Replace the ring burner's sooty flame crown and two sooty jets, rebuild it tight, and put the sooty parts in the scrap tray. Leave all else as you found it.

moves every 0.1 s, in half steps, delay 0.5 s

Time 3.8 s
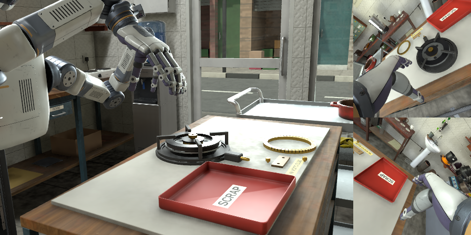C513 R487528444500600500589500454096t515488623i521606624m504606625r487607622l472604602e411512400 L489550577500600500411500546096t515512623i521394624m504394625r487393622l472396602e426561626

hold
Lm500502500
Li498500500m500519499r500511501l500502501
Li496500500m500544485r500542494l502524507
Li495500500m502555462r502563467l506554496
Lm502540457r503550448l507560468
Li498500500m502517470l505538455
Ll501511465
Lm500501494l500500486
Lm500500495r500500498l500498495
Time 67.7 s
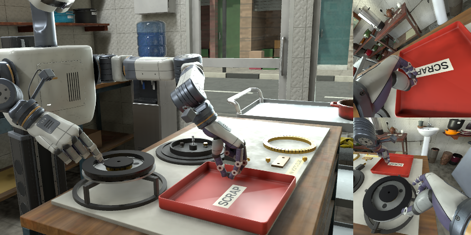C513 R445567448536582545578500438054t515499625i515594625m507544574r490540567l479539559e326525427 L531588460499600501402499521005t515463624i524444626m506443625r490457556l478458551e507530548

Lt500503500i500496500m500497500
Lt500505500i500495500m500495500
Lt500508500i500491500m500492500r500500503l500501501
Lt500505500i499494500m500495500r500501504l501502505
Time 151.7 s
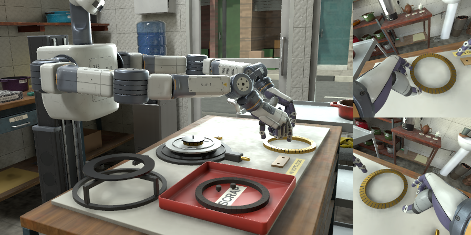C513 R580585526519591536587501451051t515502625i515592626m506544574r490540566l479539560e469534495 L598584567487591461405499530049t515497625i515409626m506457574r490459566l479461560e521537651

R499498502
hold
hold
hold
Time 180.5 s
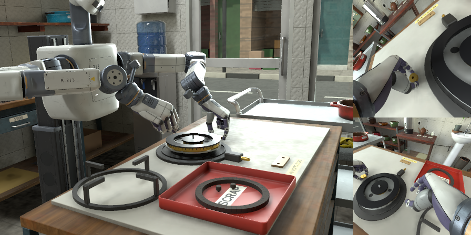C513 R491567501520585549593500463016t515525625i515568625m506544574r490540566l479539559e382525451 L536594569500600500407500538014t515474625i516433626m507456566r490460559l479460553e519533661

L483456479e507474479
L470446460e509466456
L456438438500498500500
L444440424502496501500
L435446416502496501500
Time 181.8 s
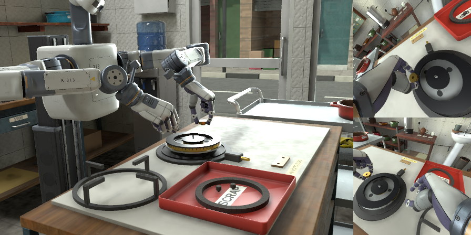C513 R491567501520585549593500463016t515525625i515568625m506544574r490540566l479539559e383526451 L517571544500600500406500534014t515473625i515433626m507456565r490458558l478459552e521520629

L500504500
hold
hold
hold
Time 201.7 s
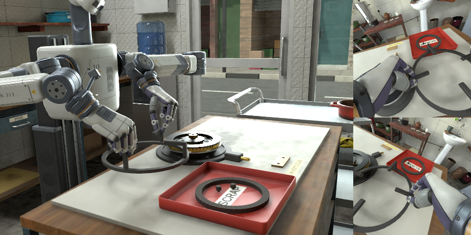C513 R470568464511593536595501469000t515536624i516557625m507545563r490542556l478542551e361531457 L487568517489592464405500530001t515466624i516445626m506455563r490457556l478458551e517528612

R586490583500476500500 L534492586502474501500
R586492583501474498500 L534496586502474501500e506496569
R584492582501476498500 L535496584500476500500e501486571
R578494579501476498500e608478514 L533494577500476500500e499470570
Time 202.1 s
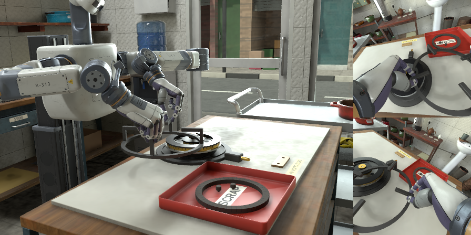C513 R486565479506593537599500485000t515536624i516557625m507545563r490542556l478542551e379525452 L494565534494592462401500515001t515466624i516445626m506455563r490457556l478458551e521526625

R568496573498478499500e599482518 L528496570500478500500e496472562
R552502554498482499500e576490517 L521502551500482500500e495484544
R533510535 L514510533e496498529
R515526516 L506526516
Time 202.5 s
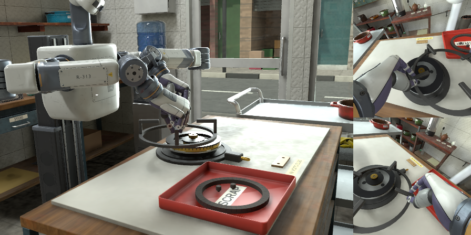C513 R502564494499593538600500501000t515536624i516557625m507545563r490542556l478542551e402521451 L501564550500593462400500499001t515466624i516445626m506455563r490457556l478458551e522525639

R503546503 L500546504
R498554499 L497556501
R500548500 L500550500
R500536500 L500536500
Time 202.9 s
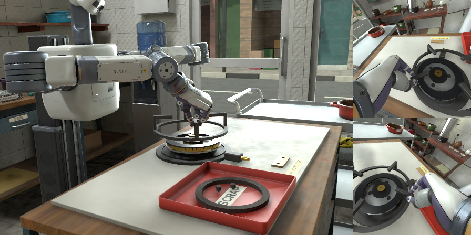C513 R515564507494593537599501515000t515536624i516557625m507545563r490542556l478542551e417519454 L507564562505592462401500485001t514466624i516445626m506455563r490457556l478458551e521522648

R499526502 L499526502
R497514501e500498500 L497516501
R498506499
hold
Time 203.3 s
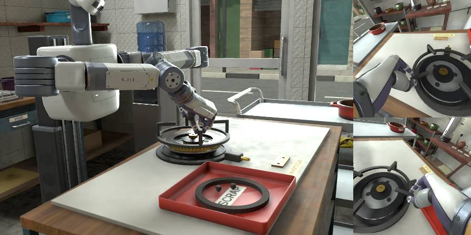C513 R516573508494593537599500515000t515536624i516557625m507545563r490542556l478542551e419522454 L507573563505593462401500485001t515466624i516445626m506455563r490457556l478458551e521528649

hold
hold
hold
hold
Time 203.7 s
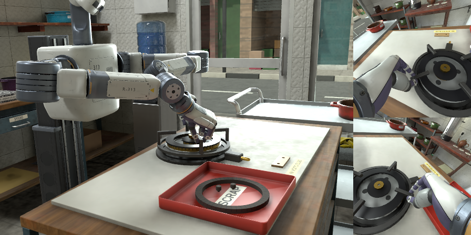C513 R516578508494593537599500515000t515536624i516557625m507545563r490542556l478542551e419523454 L507578564505593462401500485001t515466624i516445626m506455563r490457556l478458551e521531649

Rt504522492i504479491r500501500
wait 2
R497498501 L497498501
R498500499 L498502499
R496506498 L498508499
R498512499e498500499 L498512499e500502496
R497514501e500506500 L497512501e498502499
R499510502 L497510501e500504500
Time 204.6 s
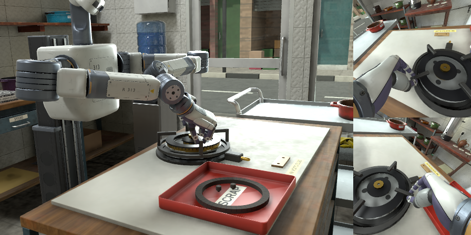C513 R516578508494593537599500515000t515536624i516557626m507545563r490543556l478542551e419523454 L507578563505593462401500485001t515466624i516445626m506455563r490457556l478458551e521531649

Le500502500
hold
R498500499
hold
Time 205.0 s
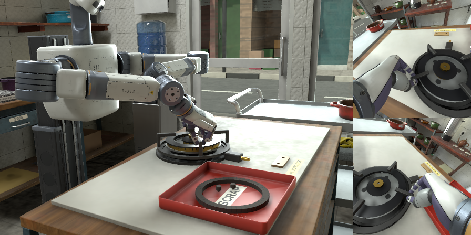C513 R515580508494593537599500515000t515536624i516557626m507545563r490543556l478542551e419524454 L507580563505593463401500485001t515466624i516445626m506455563r490457556l478458551e521532648

hold
R499502502t502511496i502489496 L500502500t501489497i502511496
Rt499500500i500499500 Lt500501500i500501500
Rt500498500i500502500 Lt500502500i500498500
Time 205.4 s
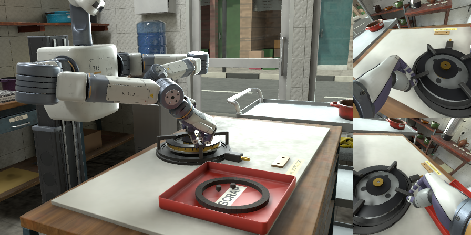C513 R515581508494593537599500515000t515536624i516557626m507545563r490543556l478542551e419525454 L507581563506592462401500485001t515466624i516445626m506455563r490457556l478458551e521532648

R500502500t500496500i499504500 Lt500504500i499496500
Rt500490499i499510499m500500502r500499502l500499501 Lt500509500i499488499m500500502r500501502l500501501
Ri499510499m500500504r500498504l501498505 Lt501509500i499488499m500503504r500503503l501503503
Rt500495500i500506500m500500505r500499503l500499503 Lt500503500i499492500m500500505r500501505l501502505
Rm500499508r500499506l501499505 Li500498500m500502505r500501503
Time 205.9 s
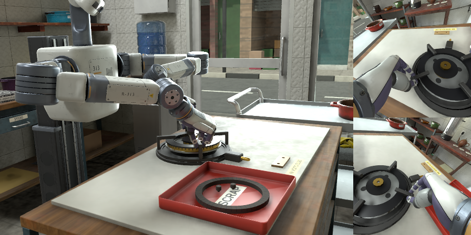C513 R515581508495593537599500515002t515535625i516558626m507545563r490543556l478542551e419525454 L507581563506592462401500485003t514468624i516444626m506455563r490457556l478458551e521532648

Ri500499500l501499504 Lt500498500m500500507r500499505l500500502
Ri500499500m500499504r500499505 Lr500501505l500499503
R500490500m499500502r500500502l500500502 L500490500m500499504
R500474500m499500502r500500502 L500474500r500500502l500500502
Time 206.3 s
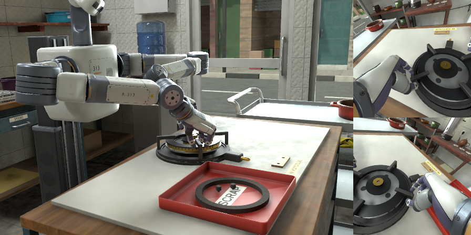C513 R515582508494593537599500515016t515526624i515568625m507545566r490541560l478540554e419525454 L507582563505593462401500485017t515476624i515432625m507457566r490459559l479461554e521532648

R497454501t500488500i500512500l500500501 L497454501t500513500i500488500r500500501l500500501
R492444503t500483500i500516500m500500501 L491444505t500517500i500484500
R479434508 L479436508l501500501e498456495
R463428514e469470495 L463428514e495432491
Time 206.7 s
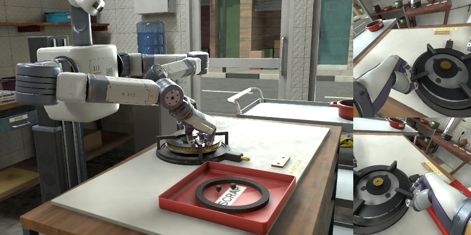C513 R515581508494593537599500515015t515526624i515568625m506543573r490540565l479539558e419525454 L507581563505593462401500485015t515474624i515432625m507457573r490460565l478460558e521532648

R452426520 L452426518i500498500e490408489
R446428522 L446426522l500501501e480390491
R452440520 L452440520e476394496
R463454514 L463454514e477420498
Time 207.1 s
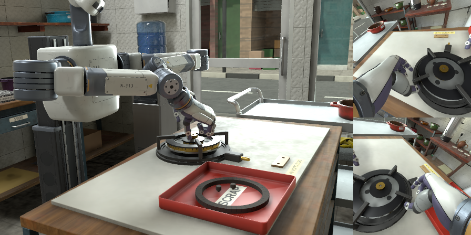C513 R514571509494593537599500515036t515512625i515582626m506544574r490540566l479539559e417522454 L506571564505592462401499485036t515489624i515418625m507456574r490460566l478460559e521526648

R478470510 L478472510e485456500
hold
L499496502
hold
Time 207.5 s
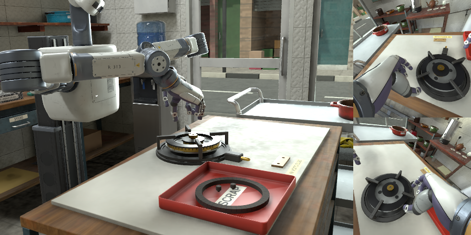C513 R504558513495593537599500515039t515509624i515584625m506544574r490540566l479539559e409517453 L496558568506592462401500485040t515491624i515416625m507456574r490460566l479461560e518507647

hold
hold
hold
hold
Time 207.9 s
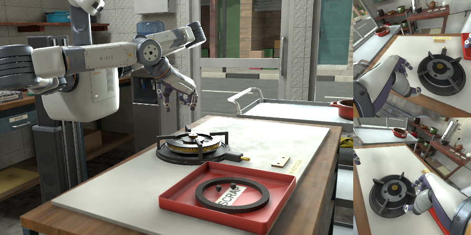C513 R501554514495593537599500515039t515509624i515584625m506544574r490540566l479539559e407516453 L493554569506592462401500485040t515491624i515416625m507456574r490460566l479461560e517502647

hold
hold
hold
hold
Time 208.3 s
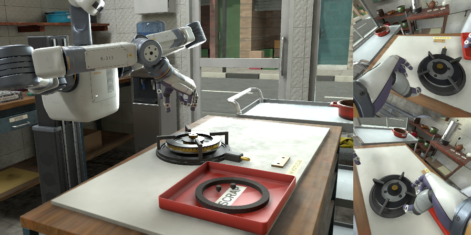C513 R501554514494593537599500515039t515509624i515584625m506544574r490540566l479539559e407516453 L493554569505592462401500485040t515491624i515416625m507456574r490460566l479461560e517502647

hold
hold
hold
hold
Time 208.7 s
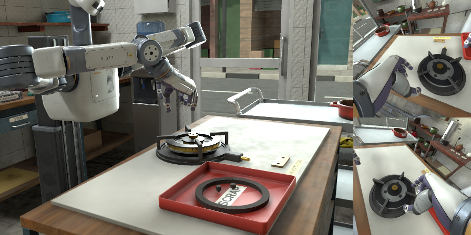C513 R501554514494593537599500515039t515509624i515584625m506544574r490540566l479539559e407516453 L493554569505593462401500485040t515491624i515416625m507456574r490460566l479461560e517502647

done
